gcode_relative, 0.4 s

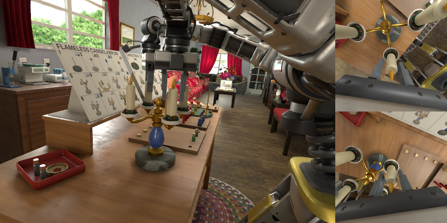R 505 -81 249, 0 0 -100, 57 -82 0, 38. L 365 47 250, 0 0 -100, -91 -42 0, 38. Base. Camera 186 566 340, 34 -91 -24, -93 -36 7

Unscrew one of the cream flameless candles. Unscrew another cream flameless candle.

T1 G91 G1 X-0.6 Y0.2 Z0.4 A-0.2 B-0.1 C-47.8 S37.6
T2 G91 G1 X-0.1 Y0.0 Z0.7 A0.0 B-0.6 C-47.5 S37.8
